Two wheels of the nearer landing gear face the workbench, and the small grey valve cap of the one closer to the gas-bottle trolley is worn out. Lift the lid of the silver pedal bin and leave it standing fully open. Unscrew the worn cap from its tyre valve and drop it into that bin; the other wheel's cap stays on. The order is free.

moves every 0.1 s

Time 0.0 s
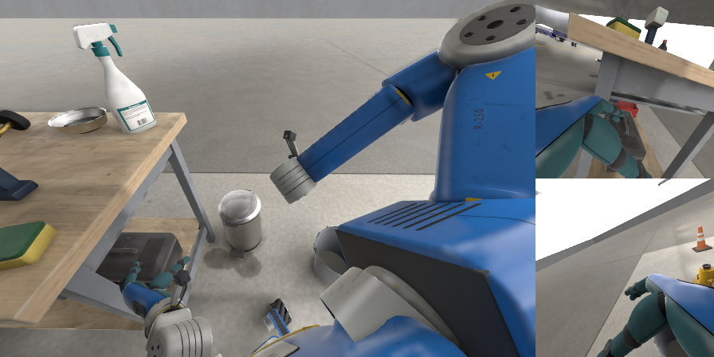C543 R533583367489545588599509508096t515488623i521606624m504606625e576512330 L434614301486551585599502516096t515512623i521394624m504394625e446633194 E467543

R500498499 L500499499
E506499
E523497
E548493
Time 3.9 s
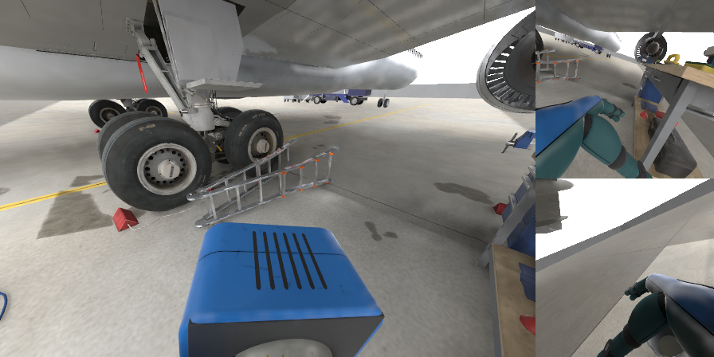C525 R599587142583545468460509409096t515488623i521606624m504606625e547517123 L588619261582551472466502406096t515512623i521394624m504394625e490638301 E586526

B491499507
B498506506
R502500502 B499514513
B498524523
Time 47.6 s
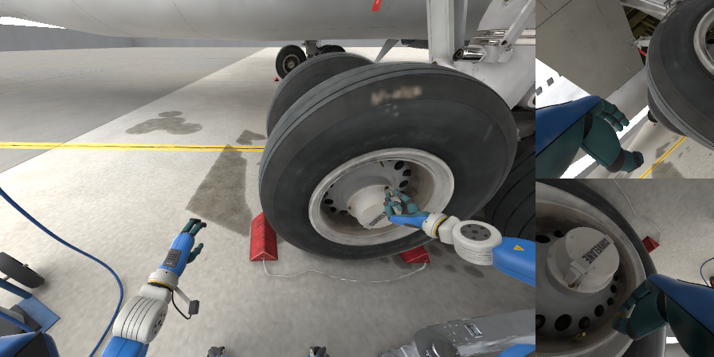C537 R603600364502480598443581518002t516534624i516558625m507545563e636554242 L449618340513557581491582444049t515485624i521421625m504420625e422627209 E500537

R495504479501496526500
R492504477501495531500
R488506475500495537500
R484506476499496538500
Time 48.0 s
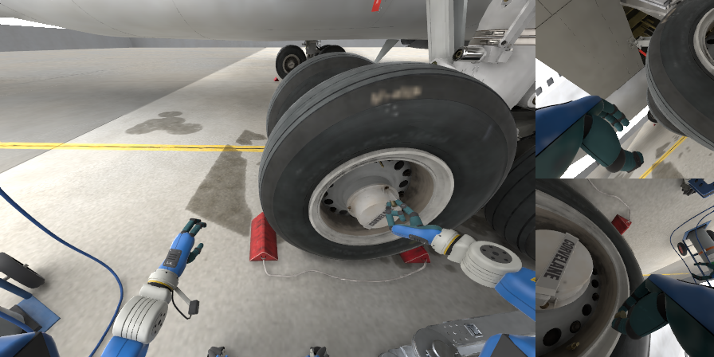C537 R600602356504481598414550513002t516534624i516558625m507545563e632579227 L449618340513557581491582444049t515485624i521421625m504420625e422627209 E500537

R480506478497498539500
R478506480495499538500
R475506483494500538500
R473506485493501537500
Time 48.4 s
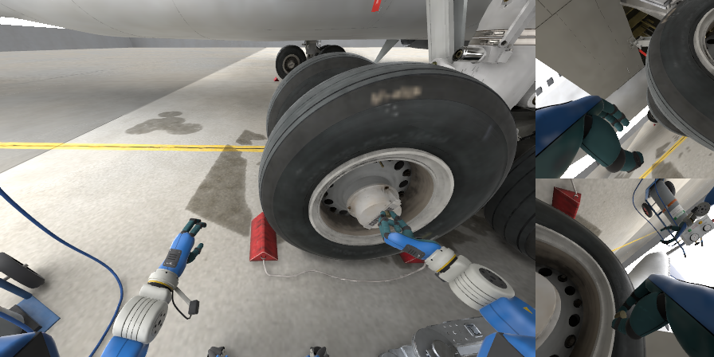C537 R592606348511492599401502511002t516534624i516558625m507545563e623595218 L449618340513557581491582444049t515485624i521421625m504420625e422627209 E500537

R472507487491503537500
R470507488490503537500
R469506490489504537500
R467506492488504536500
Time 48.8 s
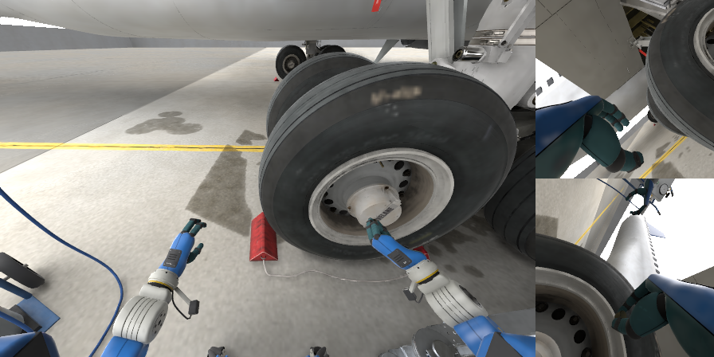C537 R581610344515512598412456519002t516534624i516558625m507545563e613606213 L449618340513557581491582444049t515485624i521421625m504420625e422627209 E500537

R467505493486504536500t500513496
R467506494485504535500
R467506495485505535500
R467507495485505535500
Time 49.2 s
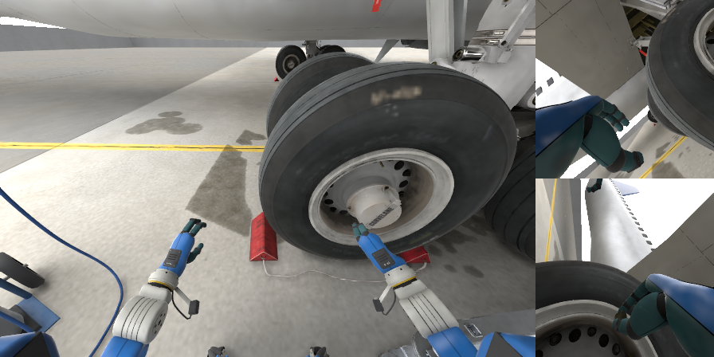C537 R568614342509537592442426535002t515534624i516558625m507545563e602616210 L449618340513557581491582444049t515485624i521421625m504420625e422627209 E500537

R467506495486505536500
R468507495486504535500
R471506496487504532500
R476505497488503527500
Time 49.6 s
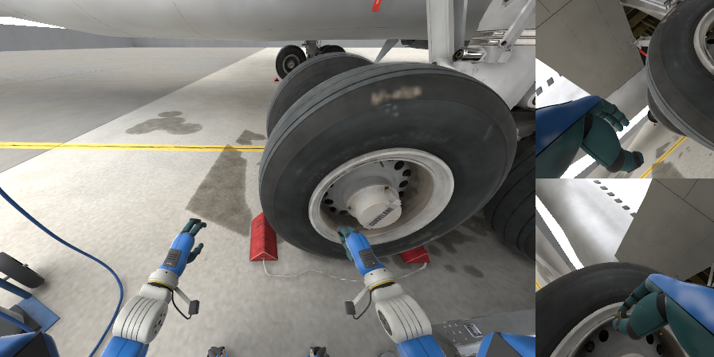C537 R556617340493554584481417552002t515534624i516558625m507545563e584625209 L449618340513557581491582444049t515485624i521421625m504420625e422627209 E500537

R484503498492502518500
hold
R498500499
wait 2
Rt503513496
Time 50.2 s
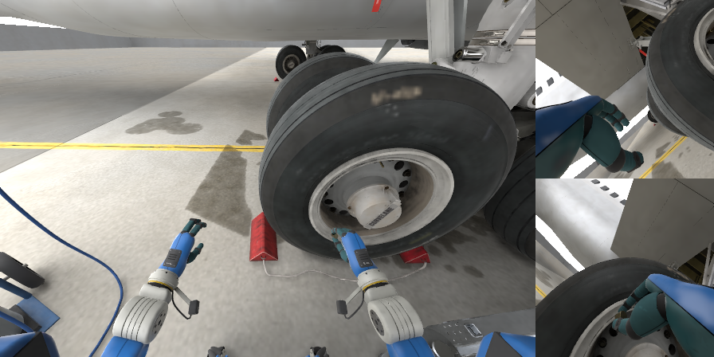C537 R553618340488557581491418557002t515534624i516558625m507545563e577627208 L449618340513557581491582444049t515485624i521421625m504420625e422627209 E500537

hold
R501499500
hold
R501499500
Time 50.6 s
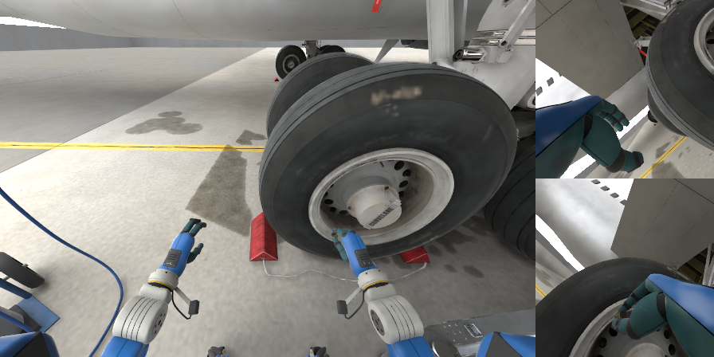C537 R553618340488557581491418557002t516534624i516558625m507545563e577627208 L449618340513557581491582444049t515485624i521421625m504420625e422627209 E500537

hold
hold
B499501499
B494504495
B485510487
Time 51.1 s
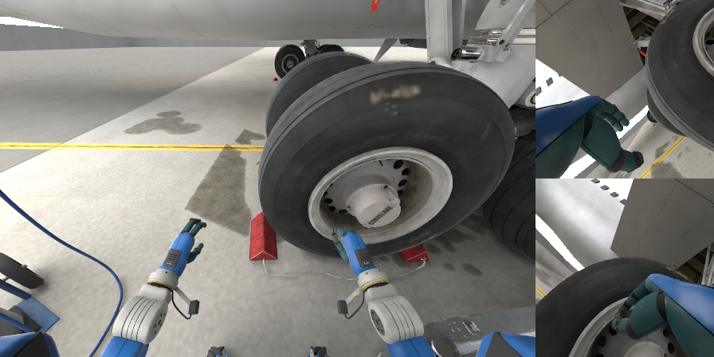C537 R553619340488557581491418557002t516534624i516558625m507545563e577627209 L448618340513557581491582443049t515485624i521421625m504420625e422627209 E500537

B474517477
B464524468
B455530460
B450534455
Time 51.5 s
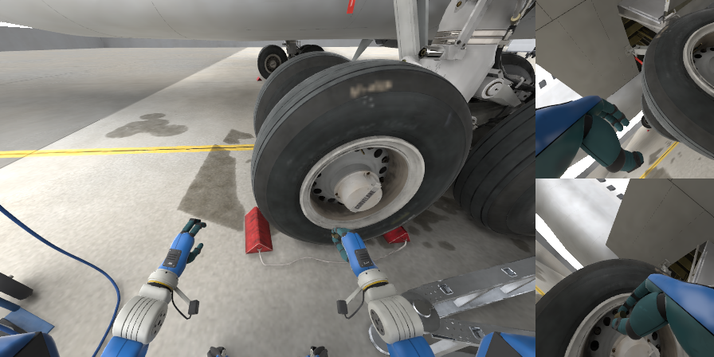C537 R552618340488557581491418557002t516534624i516558625m507545563e578627212 L448618340513557581491582443049t515485624i521421625m504420625e423627210 E500537

B445537451
B444539449
B443539449
B445538450
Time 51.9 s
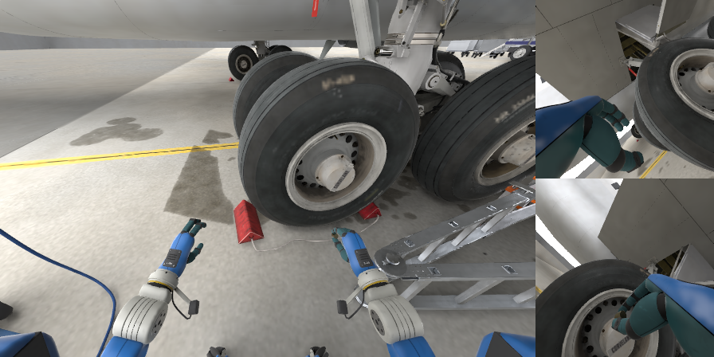C536 R553618340488557581491418556002t516534624i516558625m507545563e579627213 L449618340513557581491582444049t515485624i521421625m504420625e424627211 E500537

B450534455
B457529461
B465523468
B474517476
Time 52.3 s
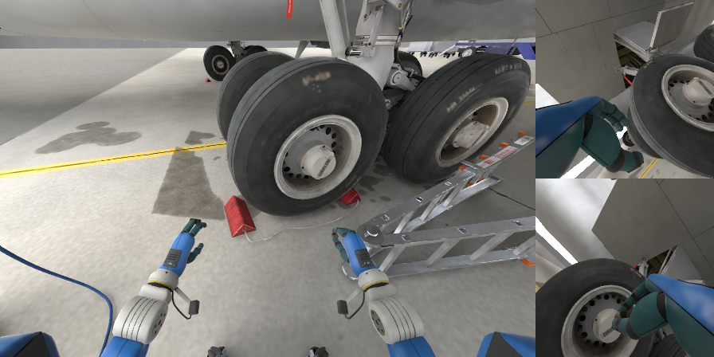C536 R553618340488557581491418556002t516534624i516558625m507545563e579627211 L449618340513557581491582444049t515485624i521421625m504420625e424627210 E500537

B484510486
B494503494
Rt500513496 B500498497
B501493494
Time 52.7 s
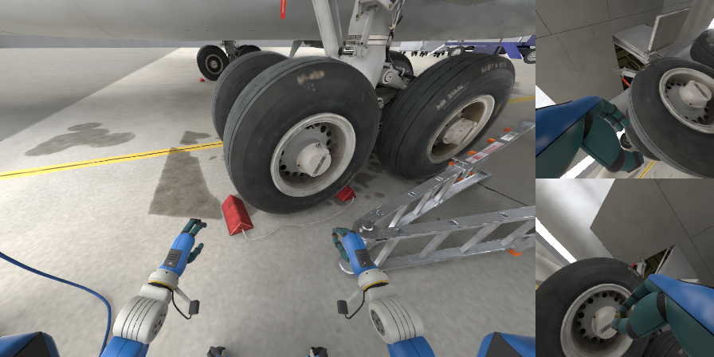C537 R553618340488557581491418557002t515534624i516558625m507545563e578627208 L449618340513557581491582444049t515485624i521421625m504420625e422627209 E500537

B500489490
B499484485
B499480481
B499476476
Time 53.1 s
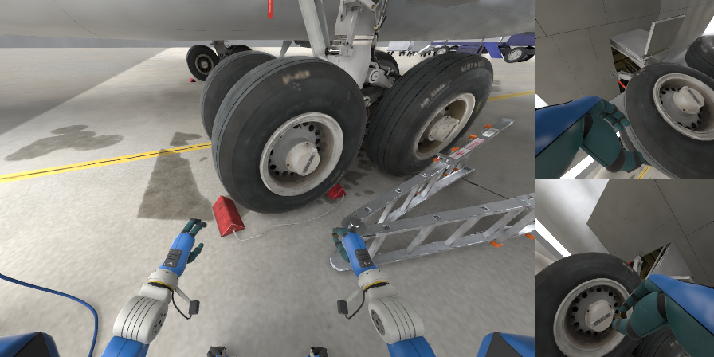C537 R553618340488557581491418557002t514534624i516558625m507545563e577627209 L449618340513557581491582444049t515485624i521421625m504420625e422627208 E500537

B499472472
B498468469
B498464465
B498460461
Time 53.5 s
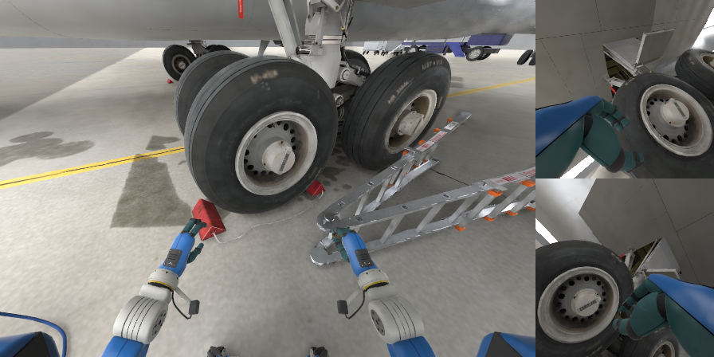C536 R553618340488557581491418557002t514534624i516558625m507545563e576627209 L449618340513557581491582444049t515485624i521421625m504420625e421627208 E500537

Rt503513496 B497457457
B497454454
R501499499 B496450450
B496446447
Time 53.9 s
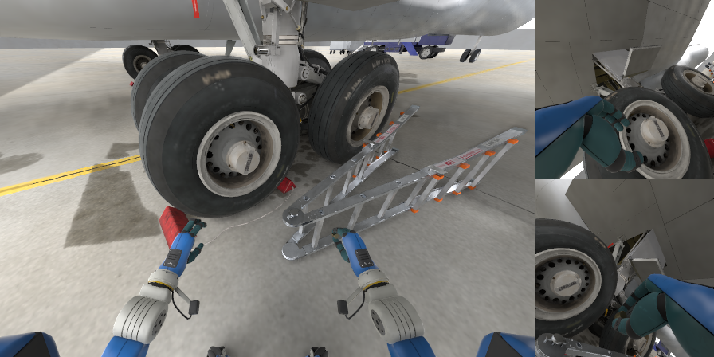C537 R553618340488557581491418557002t515534624i516558625m507545563e576627210 L449618340513557581491582444049t515485624i521421625m504420625e421627207 E500537

B496443444
B496441442
B495438439
B494435436
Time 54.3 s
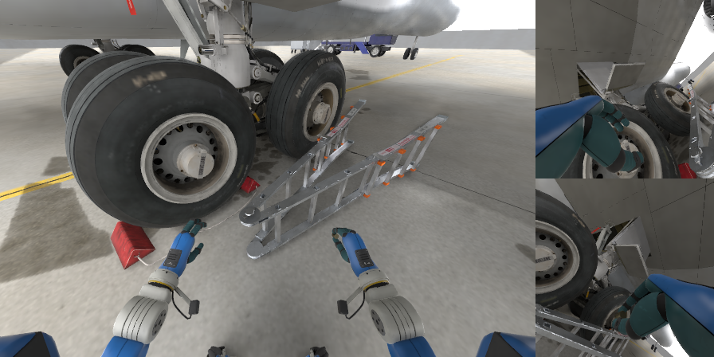C537 R553618340488557581491418557002t515534624i516558625m507545563e575627210 L449618340513557581491582444049t515485624i521421625m504420625e420627207 E500537

B494433433
B494431432
B494428429
B493426427
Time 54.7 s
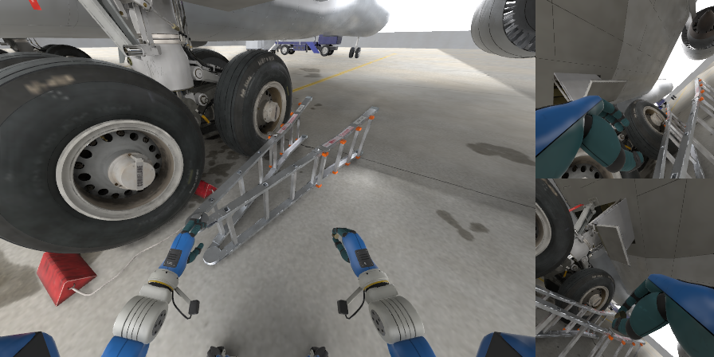C537 R553618340488557581491418557002t515534624i516558625m507545563e575627210 L449618340513557581491582444049t515485624i521421625m504420625e419627207 E500537

B493425426
B493423424
B493422423
B492421422
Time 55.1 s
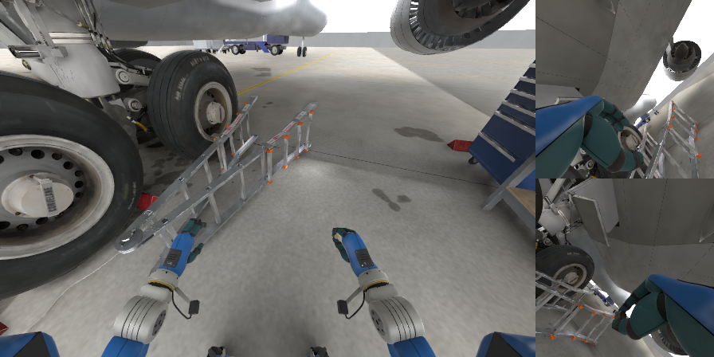C537 R553618340488557581491418557002t515534624i516558625m507545563e574627210 L449618340513557581491582443049t515485624i521421625m504420625e419627206 E500537

B492421421
B492420421
B492419420
B492420421
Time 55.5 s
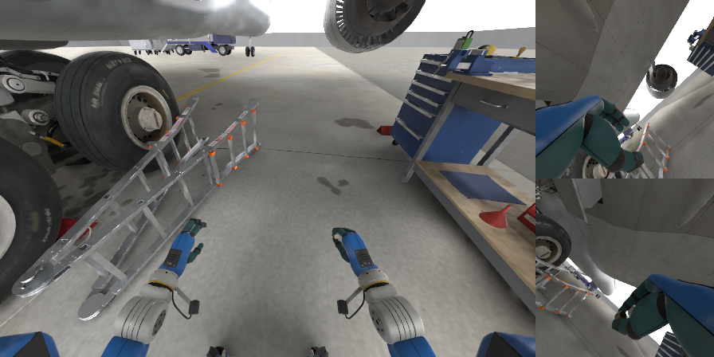C537 R553618340488557581491418557002t515534624i516558625m507545563e574627210 L449618340513557581491582443049t515485624i521421625m504420625e419627206 E500537

B492420421
B492420421
B492420421
B492422423
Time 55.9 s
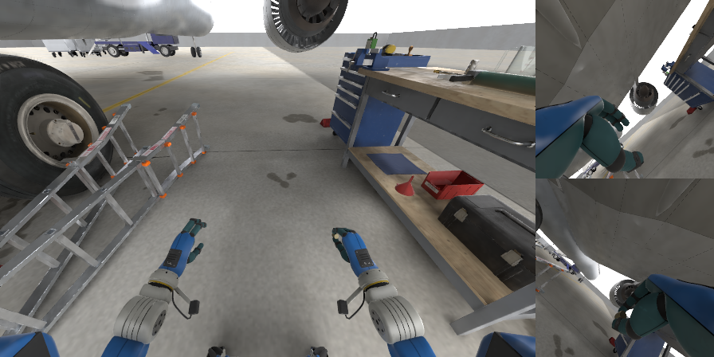C537 R553618340488557581491418557002t515534624i516558625m507545563e574627210 L449618340513557581491582443049t515485624i521421625m504420625e418627207 E500537

B493424424
B493424424
B493425425
B493426427
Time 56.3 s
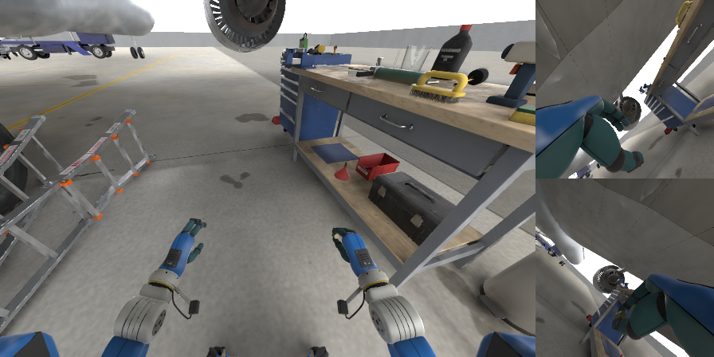C537 R553618340488557581491418557002t515534624i516558625m507545563e574627210 L449618340513557581491582443049t515485624i521421625m504420625e419627207 E500537

B494428429
B494431432
B494433434
B494436437
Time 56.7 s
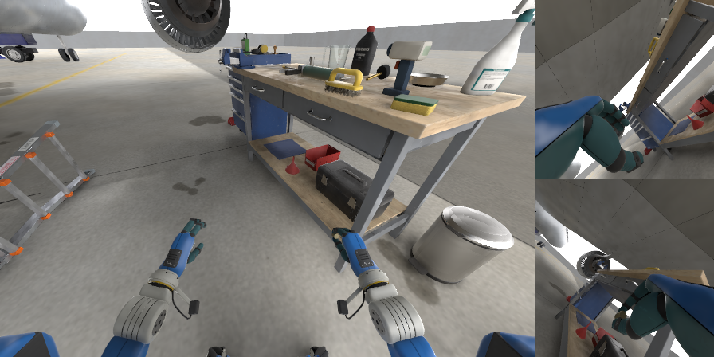C537 R553618340488557581491418557002t515534624i516558625m507545563e574627210 L449618340513557581491582444049t515485624i521421625m504420625e419627207 E500537

B495438439
B496441442
B496445445
B496448448
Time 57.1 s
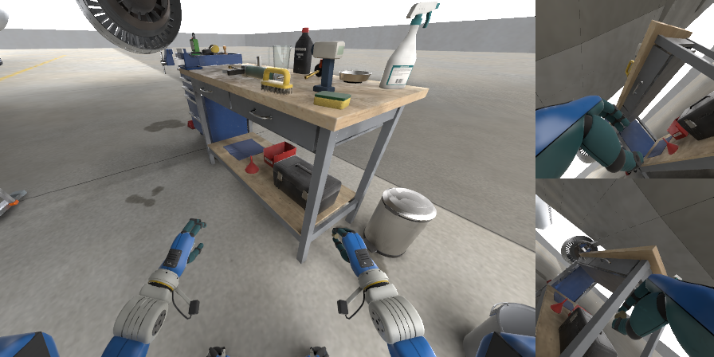C537 R553618340488557581491418557002t515534624i516558625m507545563e575627209 L449618340513557581491582443049t515485624i521421625m504420625e420627207 E500537

B496451452
B497454455
B497458458
B498462462
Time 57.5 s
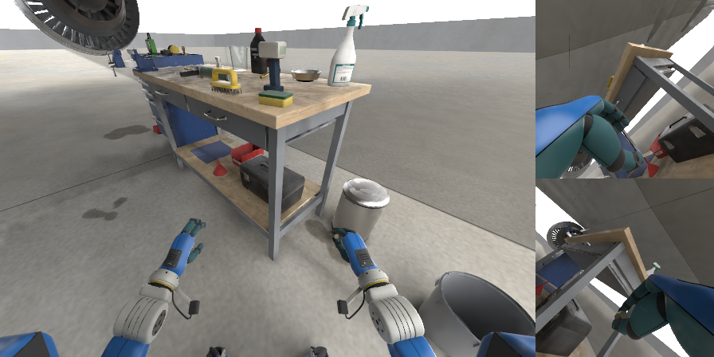C537 R553618340488557581491418557002t515534624i516558625m507545563e575627209 L449618340513557581491582444049t515485624i521421625m504420625e420627208 E500537

B498465466
B498469470
B498473474
B499477477
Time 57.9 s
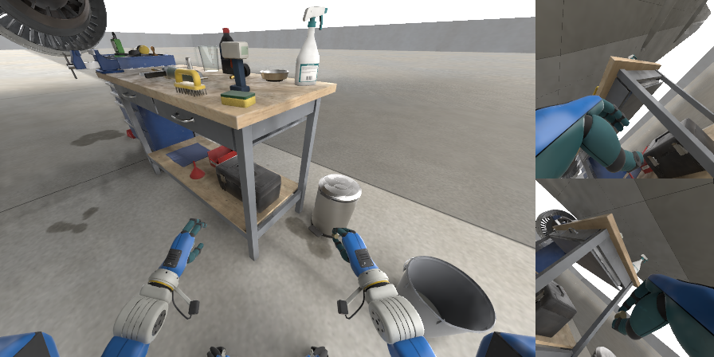C536 R553618340488557581491418557002t515534624i516558625m507545563e576627209 L449618340513557581491582444049t515485624i521421625m504420625e421627208 E500537

B500482481
B500486485
B500490490
B500494494
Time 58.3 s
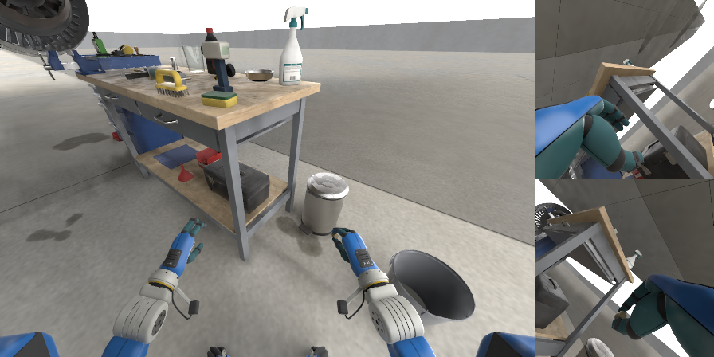C537 R553618340488557581491418557002t515534624i516558625m507545563e577627208 L448618340513557581491582444049t515485624i521421625m504420625e422627209 E500537

hold
hold
hold
hold
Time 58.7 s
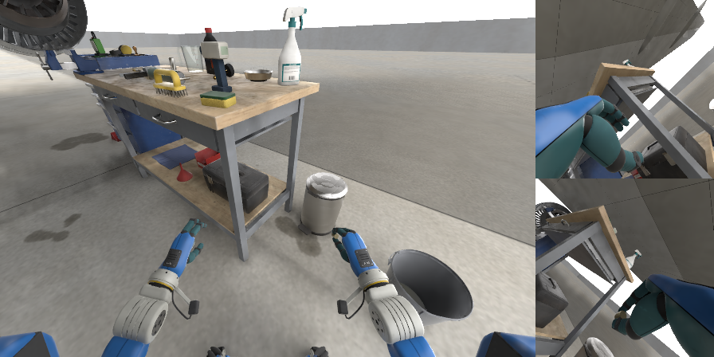C537 R553618340488557581491418557002t515534624i516558625m507545563e577627208 L449618340513557581491582444049t515485624i521421625m504420625e422627209 E500537

hold
R500500500 L500500500
R500506500e500507500 L500506500e500507500
R500515500e500516500 L500515500e500516500
R500523499e500523499 L500523499e500523499
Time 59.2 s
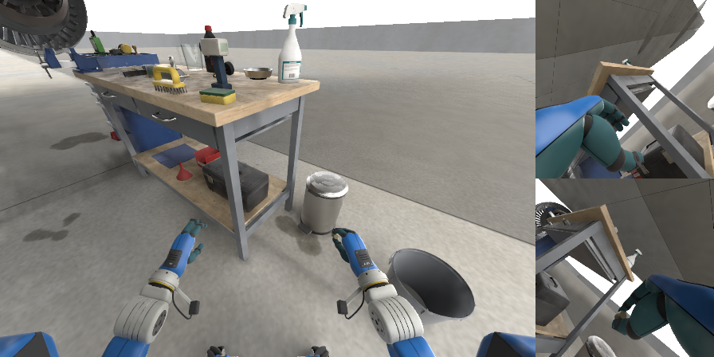C537 R553619340488557581491418557002t515534624i516558625m507545563e577626208 L449619340513557581491582444049t515485624i521421625m504420625e422626209 E500537

R500527499e500524499 L500527499e501524499
R500527499e500524499 L500527499e501524499
R500525500e500524500 L500525500e500524500
R500518500e500524501 L500518500e499524501
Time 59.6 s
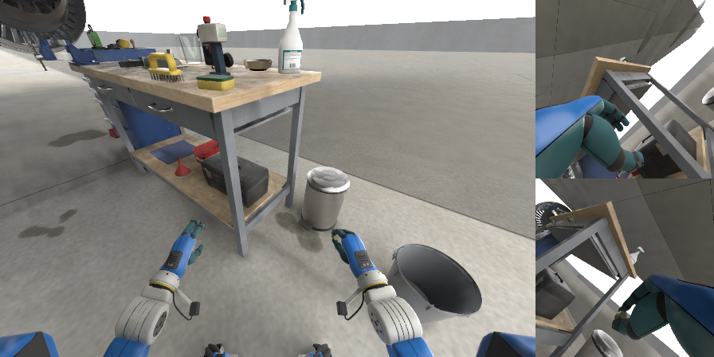C537 R553620340488557581491418557002t515534624i516558625m507545563e577626208 L449620340513557581491582444049t515485624i521421625m504420625e423626208 E500537

R500509500e500518502 L500509500e499517502
Re500508501
hold
hold
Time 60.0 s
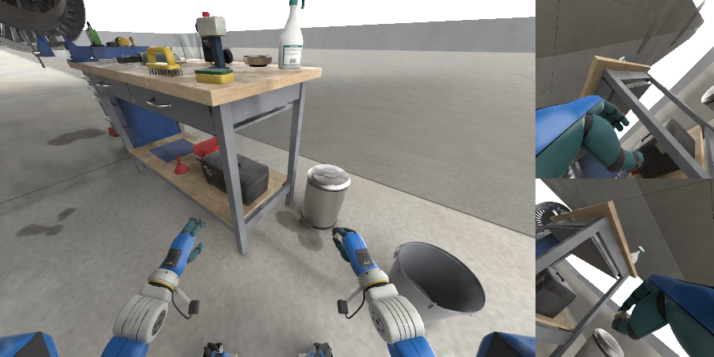C537 R553618340488557581491418557002t515534624i516558625m507545563e577627208 L449618340513557581491582444049t515485624i521421625m504420625e422627209 E500537

hold
hold
B502499497
Rt500513496 B511493484
L500500500 B524485467
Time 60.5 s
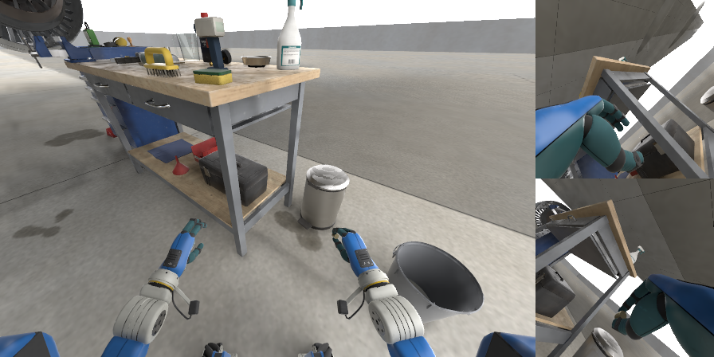C536 R553618340488557581491418556002t515534624i516558625m507545563e578627209 L449618341513557581491582444049t515485624i521421625m504420625e423627210 E500537

B534478454
B536476451
R501500500 B529481459
B516490477
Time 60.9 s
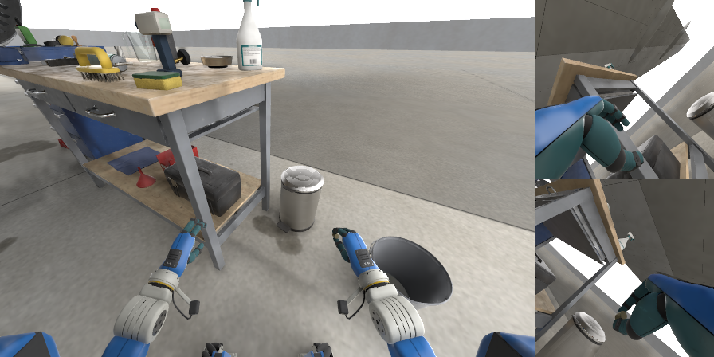C537 R553619339488557581491418557002t514534624i516558625m507545563e577627207 L449618340513557581491582443049t515485624i521421625m504420625e422627208 E500537

Rt503513496 B510499487
B516503483
B530504468
B543503453
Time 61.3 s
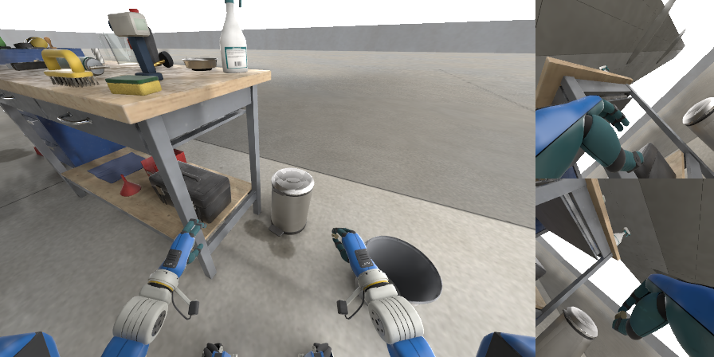C536 R553618340488557581491418556002t515534624i516558625m507545563e577627209 L449618340513557581491582444049t515485624i521421625m504420625e422627209 E500537

B554502442
B562502434
B566502430
B565503430
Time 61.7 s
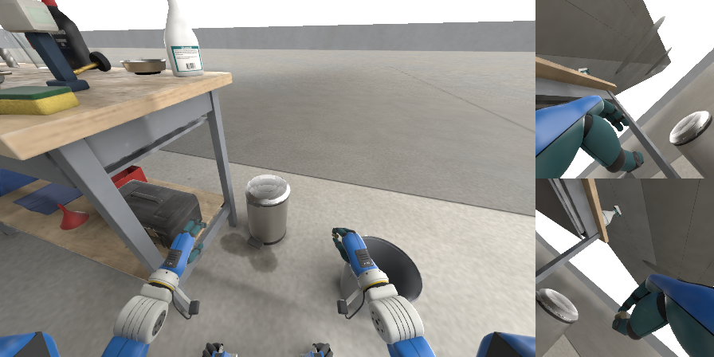C537 R553618340488557581491418557002t515534624i516558625m507545563e577627208 L449618340513557581491582444049t515485624i521421625m504420625e423627209 E500537

B560503434
B552503443
B542502454
B530502468
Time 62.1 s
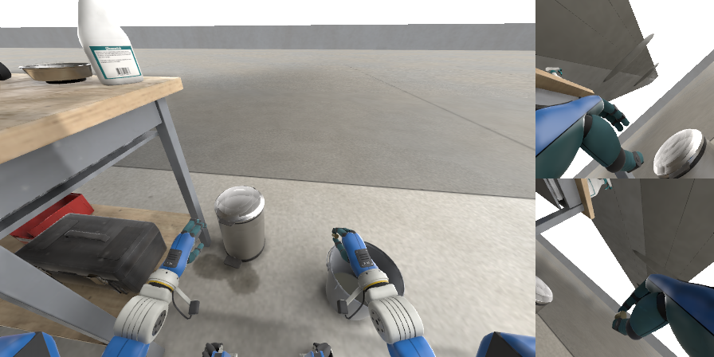C537 R553618340488557581491418557002t515534624i516558625m507545563e578627208 L449619340513557581491582443049t515485624i521421625m504420625e423627208 E500537

B515501484
hold
hold
hold
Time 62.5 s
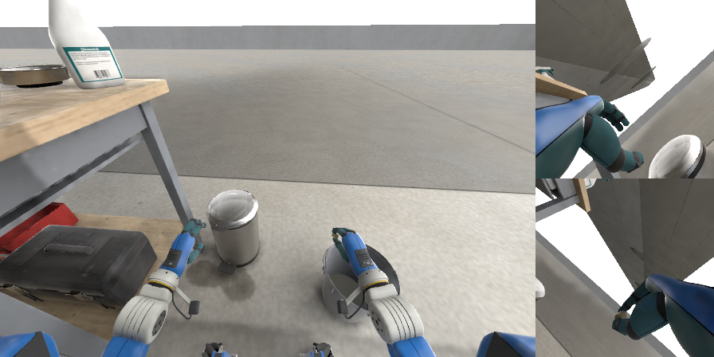C536 R553618340488557581491418556002t515534624i516558625m507545563e577627208 L449618340513557581491582444049t515485624i521421625m504420625e422627209 E500537

hold
hold
L499502512500499500500
L498506525500497500500
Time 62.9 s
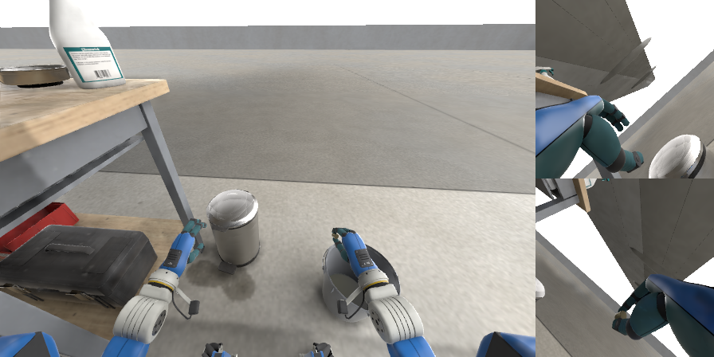C536 R553618340488557581491418557002t515534624i516558625m507545563e577627208 L449619341513557581491582444049t515485624i521421625m504420625e422627210 E500537

L496510540500495500500
L496511544500495500500
L497507533500496500500
hold
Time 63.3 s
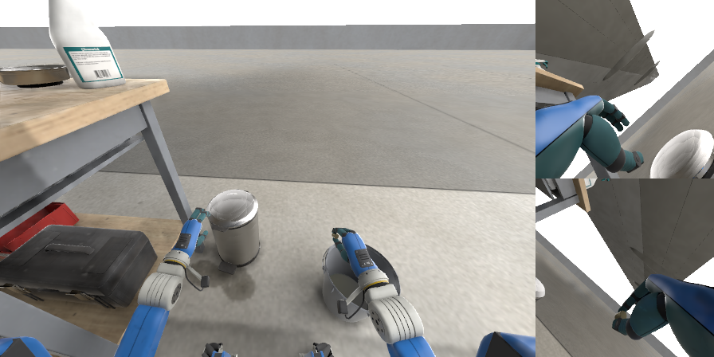C537 R553618340488557581491418557002t515534624i516558625m507545563e577627208 L447623356508557582494582443049t515485624i521421625m504420625e428633224 E500537

hold
hold
hold
L500510504502500500500
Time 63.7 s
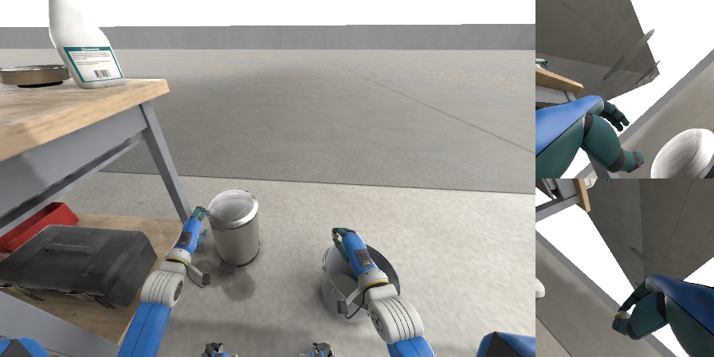C537 R553618340488557581491418557002t515534624i516558625m507545563e577627208 L447623357508557582495582443049t515485624i521421625m504420625e429633224 E500537

L501522509504500500500
L502536514507500499500
L502543517509499499500
L502548518510499499500
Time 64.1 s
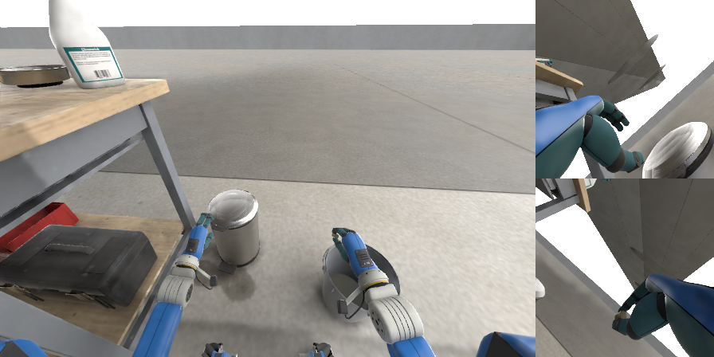C537 R553618340488557581491418557002t515534624i516558625m507545563e577627208 L448637363508549587496587451049t515485624i521421625m504420625e433634227 E500537

L502549517510499499500
L502549515510500499500
L502547515510500499500
L502534520508500500500
